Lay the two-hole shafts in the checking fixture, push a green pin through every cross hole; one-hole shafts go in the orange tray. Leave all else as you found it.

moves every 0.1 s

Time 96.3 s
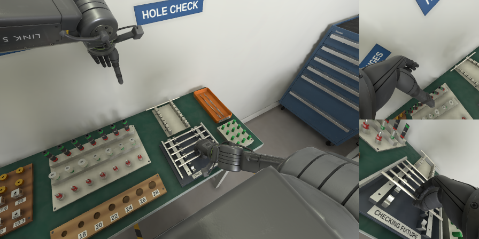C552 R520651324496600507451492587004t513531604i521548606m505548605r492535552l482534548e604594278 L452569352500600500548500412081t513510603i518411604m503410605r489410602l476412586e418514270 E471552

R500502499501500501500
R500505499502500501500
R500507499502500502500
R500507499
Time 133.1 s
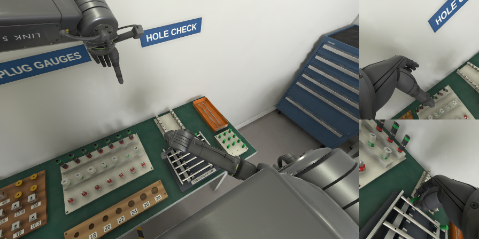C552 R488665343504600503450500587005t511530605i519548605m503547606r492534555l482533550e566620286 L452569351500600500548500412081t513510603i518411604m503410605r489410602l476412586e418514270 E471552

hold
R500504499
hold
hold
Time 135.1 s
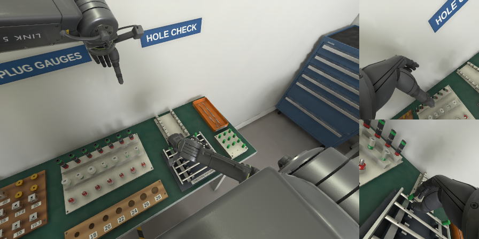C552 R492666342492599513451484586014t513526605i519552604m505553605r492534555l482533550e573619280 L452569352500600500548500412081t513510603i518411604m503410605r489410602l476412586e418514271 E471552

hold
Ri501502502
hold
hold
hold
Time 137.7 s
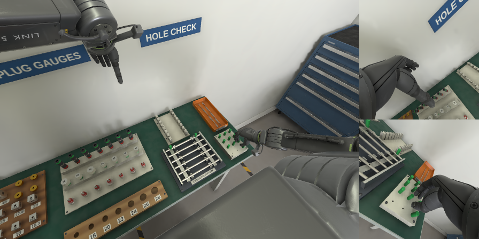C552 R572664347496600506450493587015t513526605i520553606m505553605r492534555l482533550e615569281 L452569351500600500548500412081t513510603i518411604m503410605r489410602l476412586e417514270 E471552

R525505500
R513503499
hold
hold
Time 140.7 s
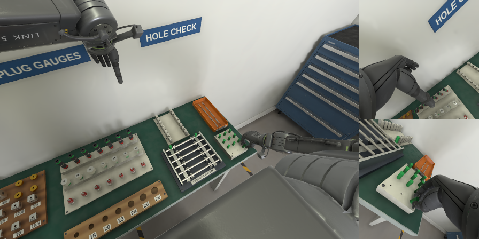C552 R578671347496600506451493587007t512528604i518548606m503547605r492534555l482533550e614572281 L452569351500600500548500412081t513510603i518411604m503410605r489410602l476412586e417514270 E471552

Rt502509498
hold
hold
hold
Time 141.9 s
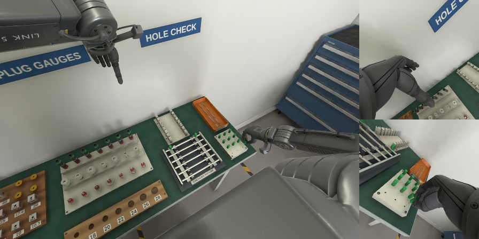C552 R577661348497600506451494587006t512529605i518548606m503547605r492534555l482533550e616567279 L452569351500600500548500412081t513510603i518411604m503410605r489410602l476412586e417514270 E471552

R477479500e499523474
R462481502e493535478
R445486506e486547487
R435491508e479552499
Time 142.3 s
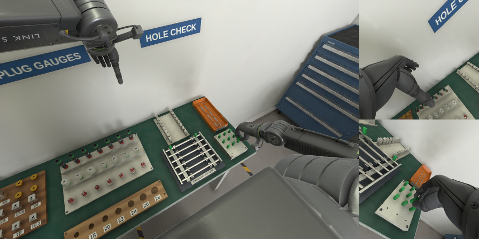C552 R565656349497600506451494587006t512529605i518548606m503547605r492534555l482533550e614576271 L452569351500600500548500412081t513510603i518411604m503410605r489410602l476412586e417514270 E471552

R429495509
R428497510
R429499509
R431501509
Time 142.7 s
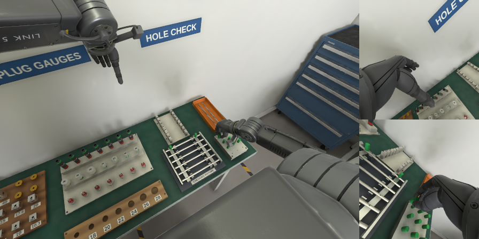C552 R543655352497600505451494587006t512529605i518548606m503547605r492534555l482533550e606593274 L452569351500600500548500412081t513510603i518411604m503410605r489410602l476412586e417514270 E471552

R438504507
R447508506
R461509504
R474508502
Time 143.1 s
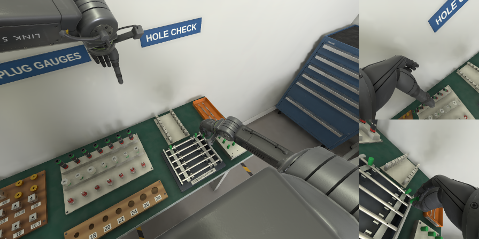C552 R527658354497600506451494587006t512529605i518548606m503547605r492534555l482533550e594605279 L452569351500600500548500412081t513510603i518411604m503410605r489410602l476412586e418514270 E471552

hold
R494502499
hold
hold
hold
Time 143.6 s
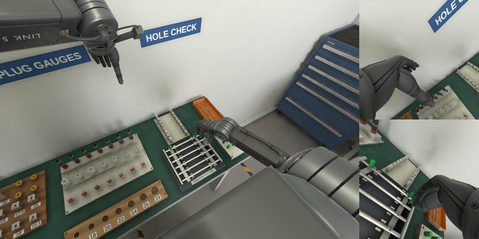C552 R525659354496600506451493587006t512529605i518548606m503547605r492534555l482533550e591608279 L452569351500600500548500412081t513510603i518411604m503410605r489410602l476412586e418514270 E471552

R499501498
R498504497501500499500
R497507496
R497509496502500498500
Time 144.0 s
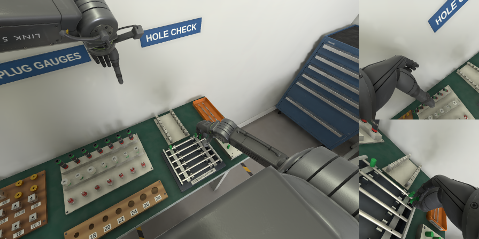C552 R524661354497600506451493587006t512529605i518548606m503547605r492534555l482533550e590608279 L452569351500600500548500412081t513510603i518411604m503410605r489410602l476412586e418514270 E471552

R497508496502500498500
R498507497
hold
hold
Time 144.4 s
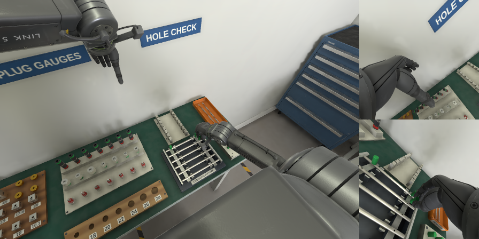C552 R524663354499600508450493587006t512529605i518548606m503547605r492534555l482533550e589610278 L452569351500600500548500412081t513510603i518411604m503410605r489410602l476412586e418514270 E471552

hold
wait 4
R499501498
R499503498
R499504498
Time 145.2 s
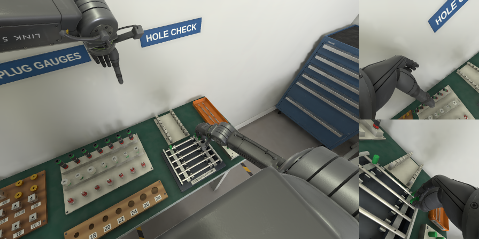C552 R524664353499600508450493587006t512529605i518548606m503547605r492534555l482533550e589610277 L452569351500600500548500412081t513510603i518411604m503410605r489410602l476412586e418514270 E471552

R500503499
hold
hold
hold
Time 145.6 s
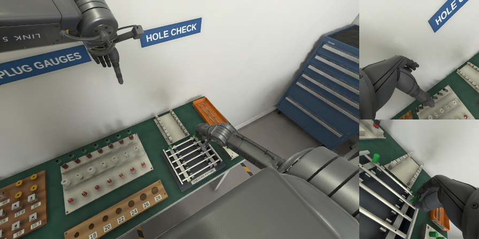C552 R524664354499600508450493587006t512529605i518548606m503547605r492534555l482533550e588610277 L452569351500600500548500412081t513510603i518411604m503410605r489410602l476412586e418514270 E471552

hold
hold
R499502500499500498500
R498504500498500497500
R498506500498500497500
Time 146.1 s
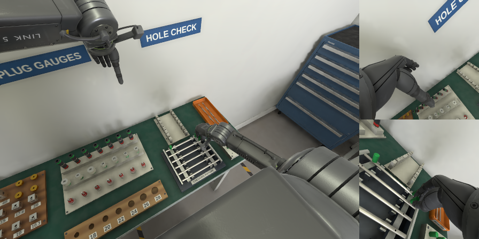C552 R524665354500600507450494587006t512529605i518548606m503547605r492534555l482533550e588611278 L452569351500600500548500412081t513510603i518411604m503410605r489410602l476412586e418514270 E471552

R499507499
R500506499
hold
hold
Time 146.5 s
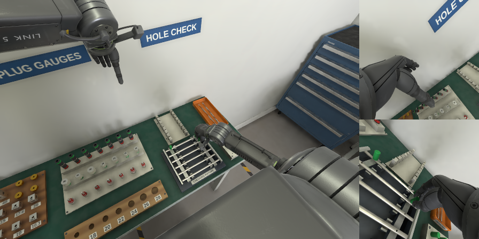C552 R523667354502600506450496587006t512529605i518548606m503547605r492534555l482533550e587611279 L452569351500600500548500412081t513510603i518411604m503410605r489410602l476412586e418514270 E471552

hold
hold
Rt501500500i499500500
Rt501500500i500499500
Rt500499500i500501500m500501500
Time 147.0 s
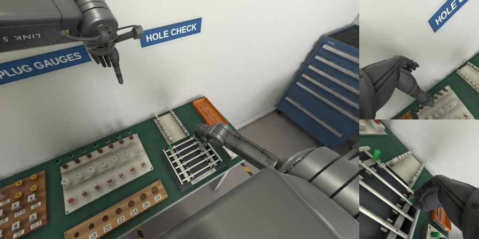C552 R523667354502600506450496587007t512528605i517549606m503547605r492534555l482533550e587611279 L452569351500600500548500412081t513510603i518411604m503410605r489410602l476412586e418514270 E471552

R500497499t500499500i500501500m500502500
R500490498t500498500i500502500m500503500
R502483497502500501500t500497500i500503500m500504500
R507483494504500505500
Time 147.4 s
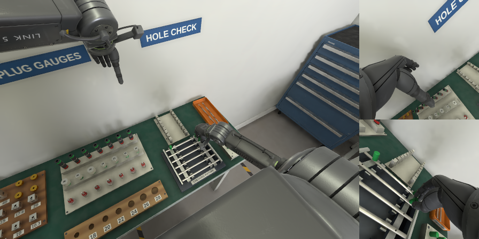C552 R524665354502600506450495587012t512526605i518551606m503550605r492534555l482533550e588611278 L452569351500600500548500412081t513510603i518411604m503410605r489410602l476412586e418514270 E471552

R512489491506500508500t500499500i501502500m501503500
R512499492505500508500
R508507493504500506500i502501500m501501500
R504513496m501501500
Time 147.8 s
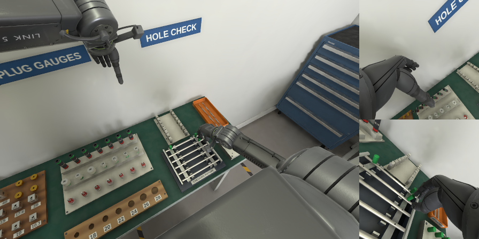C552 R527663352494599511451487586015t512525605i519553606m504553605r492534555l482533550e592608274 L452569351500600500548500412081t513510603i518411604m503410605r489410602l476412586e417514270 E471552

R501515498
R500514499
R500512499
Ri500500499
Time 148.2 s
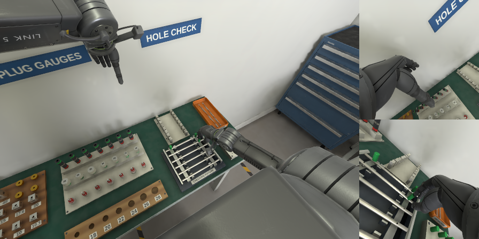C552 R527666353492599513451484586015t512525605i520553605m505553605r492534555l482533550e592609273 L452569352500600500548500412081t513510603i518411604m503410605r489410602l476412586e418514271 E471552

hold
R500511498
Ri500501502
hold
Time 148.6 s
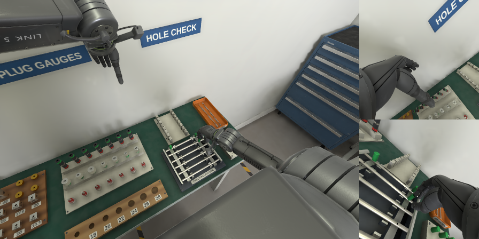C552 R527666353491599514451484586015t512525605i519552603m505553605r492534555l482533550e591609273 L452569352500600500548500412081t513510603i518411604m503410605r489410602l476412586e418514271 E471552

hold
R501506497i501503502
R502502497
R506495497i501503502
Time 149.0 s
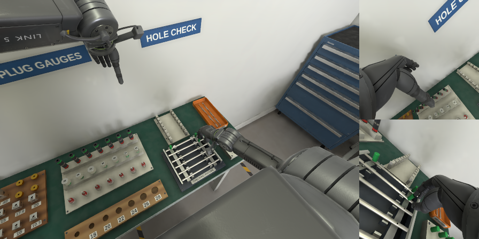C552 R527666353491599514451484586015t512525605i520553605m505553605r492534555l482533550e591609273 L452569352500600500548500412081t513510603i518411604m503410605r489410602l476412586e418514271 E471552

R513489496498500498500
R528487493497500497500
R543489490497500497500i500499500
R556496487496500497500i500498499
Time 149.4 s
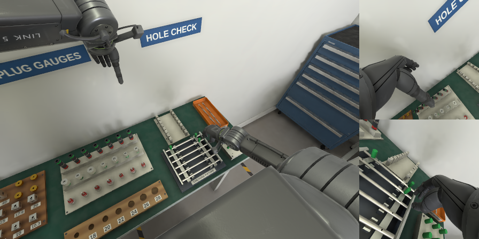C552 R534663350494599511451488586016t512525605i520555607m505553605r492534555l482533550e598603272 L452569351500600500548500412081t513510603i518411604m503410605r489410602l476412586e418514269 E471552

R562501487496500497500
R559505489496500498500
R551507491497500498500
R538507493
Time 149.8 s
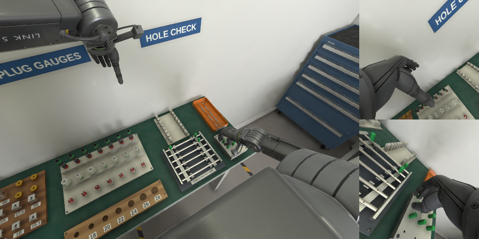C552 R553664347496600506451492587015t512525605i520553606m505553605r492534555l482533550e608590271 L452569352500600500548500412081t513510603i518411604m503410605r489410602l476412586e417514270 E471552

R525506495499500499500
R513503496
R506502497
hold
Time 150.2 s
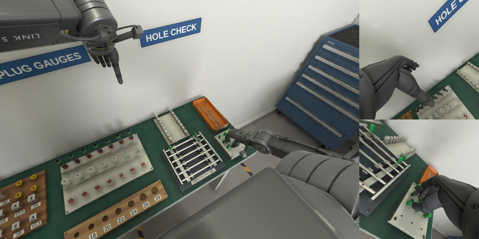C552 R560666346496600506451493587015t512525605i520553606m505553605r492534555l482533550e611585271 L452569351500600500548500412081t513510603i518411604m503410605r489410602l476412586e417514270 E471552

hold
hold
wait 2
R499501499
R499504499
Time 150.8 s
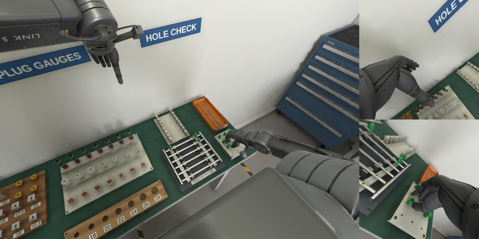C552 R560666346497600505451494587015t512525605i520553606m505553605r492534555l482533550e610586271 L452569351500600500548500412081t513510603i518411604m503410605r489410602l476412586e417514270 E471552

R499509499
R499512499
R500512498
R500509499
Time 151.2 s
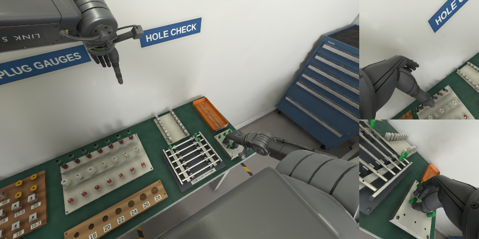C552 R560670346496600505451494587015t512525605i520553606m505553605r492534555l482533550e609588271 L452569351500600500548500412081t513510603i518411604m503410605r489410602l476412586e417514270 E471552

R500505498
hold
hold
hold
Rt501505500i497495500m498493500
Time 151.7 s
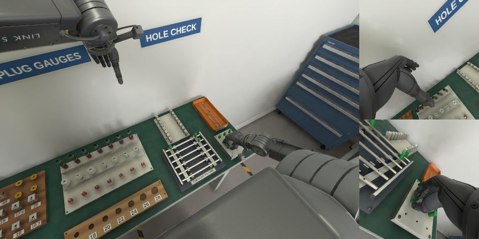C552 R560671346496600505451494587015t512525605i520553606m505553605r492534555l482533550e609589271 L452569351500600500548500412081t513510603i518411604m503410605r489410602l476412586e417514270 E471552

hold
hold
Ri500497499
Rt500503499i500496499
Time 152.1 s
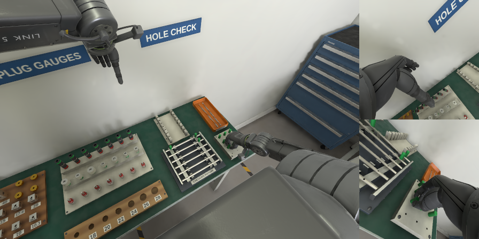C552 R560671346497600505451494587007t513528605i518549606m503547605r492534555l482533550e609589271 L452569351500600500548500412081t513510603i518411604m503410605r489410602l476412586e417514270 E471552

Rt500504498i500494498
Rt501505498i500493498
Rt501506497i499493497
Rt501507498i499493497
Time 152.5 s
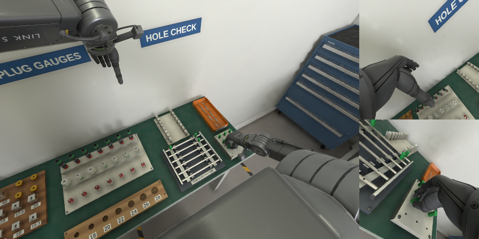C552 R560671346497600505451494587006t512529604i518548605m503547605r492534555l482533550e609589271 L452569351500600500548500412081t513510603i518411604m503410605r489410602l476412586e417514270 E471552

Rt502508498
hold
hold
R500496499
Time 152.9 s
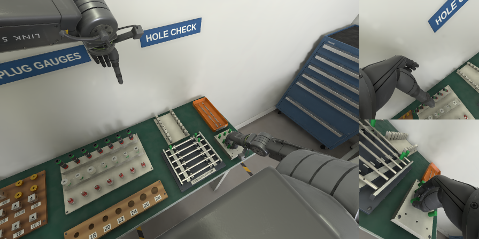C552 R560671346496600505451493587005t512529604i518548605m503547605r492534555l482533550e609589271 L452569351500600500548500412081t513510603i518411604m503410605r489410602l476412586e417514270 E471552

R500492499
R500484499
R498477498
R493468497
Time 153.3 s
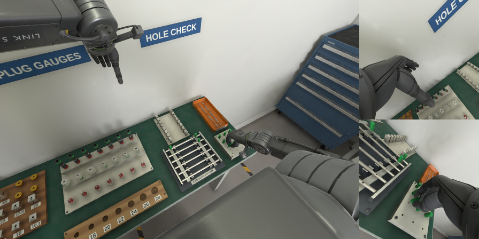C552 R559666346497600506451493587005t512529604i518548605m503547605r492534555l482533550e610586271 L452569351500600500548500412081t513510603i518411604m503410605r489410602l476412586e417514270 E471552

R485463496
R470466495
R455474493
R441485491
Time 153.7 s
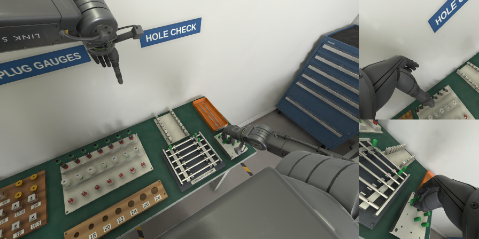C552 R550656345497600505451494587005t512529604i518548605m503547605r492534555l482533550e610586270 L452569351500600500548500412081t513510603i518411604m503410605r489410602l476412586e417514270 E471552

R433492489
R428496489
R427497489
R426498489
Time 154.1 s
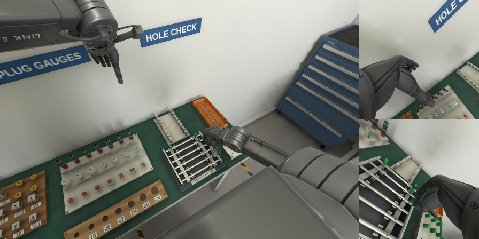C552 R528655341497600505451494587005t512529604i518548605m503547605r492534555l482533550e600601270 L452569351500600500548500412081t513510603i518411604m503410605r489410602l476412586e417514270 E471552

R427498489
R428499489
R431501489
R439506490
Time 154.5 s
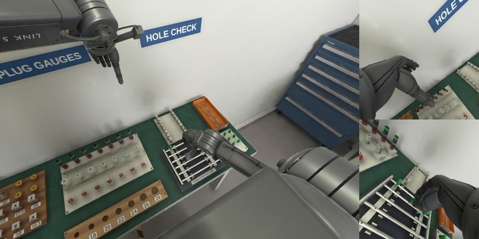C552 R505656338497600505451494587005t512529604i518548605m503547605r492534555l482533550e583615273 L452569351500600500548500412081t513510603i518411604m503410605r489410602l476412586e418514270 E471552

R449509491
R464510493
R477508495
hold
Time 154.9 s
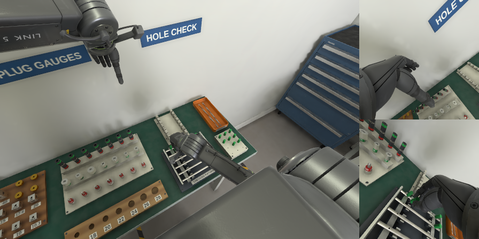C552 R494659336497600505451494587005t512529604i518548605m503547605r492534555l482533550e571621273 L452569351500600500548500412081t513510603i518411604m503410605r489410602l476412586e418514270 E471552

R495502498
hold
hold
R500499499
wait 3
R499502498500500499500
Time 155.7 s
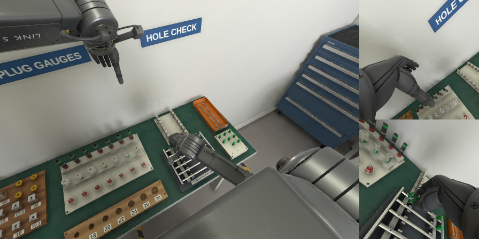C552 R493659336497600505451494587005t512529604i518548605m503547605r492534555l482533550e570622273 L452569351500600500548500412081t513510603i518411604m503410605r489410602l476412586e418514270 E471552

R498505498500500498500
R497508498499500496500
R496509498499500495500
R496508498499500495500
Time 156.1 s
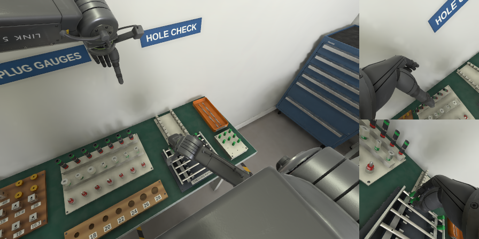C552 R493661336500600505451496587005t512529604i518548605m503547605r492534555l482533550e568622273 L452569351500600500548500412081t513510603i518411604m503410605r489410602l476412586e418514270 E471552

R497506498499500495500
R499503498500500497500
hold
R500500498
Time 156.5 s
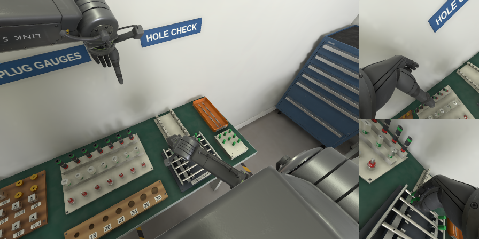C552 R492663336504600504450498587005t512529604i518548605m503547605r492534555l482533550e566623274 L452569351500600500548500412081t513510603i518411604m503410605r489410602l476412586e418514270 E471552

hold
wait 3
R499502499
R499504500
R499504499
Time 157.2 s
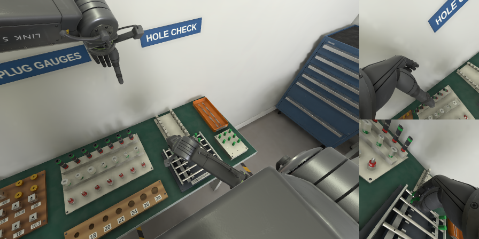C552 R492664336504600504450498587005t512529604i518548605m503547605r492534555l482533550e566623273 L452569351500600500548500412081t513510603i518411604m503410605r489410602l476412586e418514270 E471552

R500503499
hold
hold
hold
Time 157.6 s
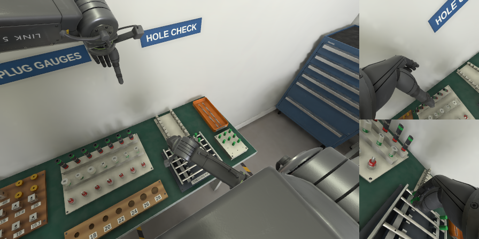C552 R492664336504600504450498587005t512529604i518548605m503547605r492534555l482533550e566623273 L452569351500600500548500412081t513510603i518411604m503410605r489410602l476412586e418514270 E471552

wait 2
R500502499
R501505499499500501500
R501507499
R501508499
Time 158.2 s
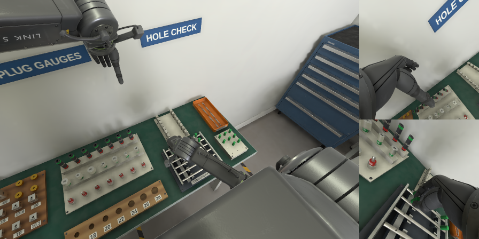C552 R492665336503600504450498587005t512529604i518548605m503547605r492534555l482533550e566623273 L452569351500600500548500412081t513510603i518411604m503410605r489410602l476412586e418514270 E471552

hold
R500504499
hold
hold
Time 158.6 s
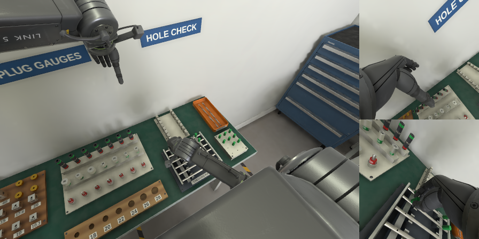C552 R492667336503600503450499587005t512529604i518548605m503547605r492534555l482533550e566623273 L452569351500600500548500412081t513510603i518411604m503410605r489410602l476412586e418514270 E471552

hold
Rt501500500i500500501
Rt501500500i500500501
R500499499t500499500i500500499m500501500
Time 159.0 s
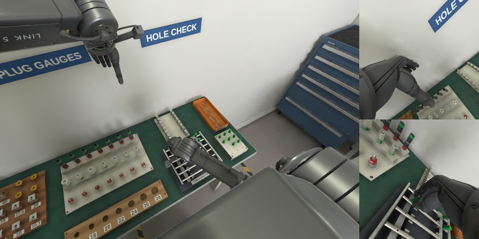C552 R492667336503600503450499587007t512529604i518549606m503547605r492534555l482533550e566623273 L452569351500600500548500412081t513510603i518411604m503410605r489410602l476412586e418514270 E471552

R500497499t500499500i500500499m500502500
R501489498501500501500t500498500i500502499m500503500e504498504
R503483498502500502500t500498500m500503500
R508483495505500505500t500498500i499502500
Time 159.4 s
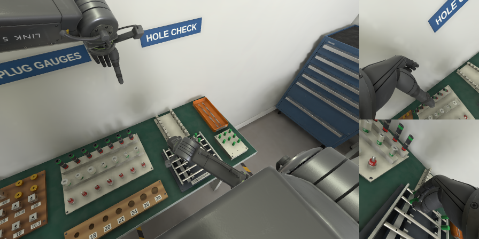C552 R492665336502600504450498587011t512527604i518550605m503549605r492534555l482533550e567623273 L452569351500600500548500412081t513510603i518411604m503410605r489410602l476412586e418514270 E471552

R512489492508500508500t500499500i501502500m501503500
R512499492508500509500m501503500
R509508493i502502500m502502500
R505513496503500504500
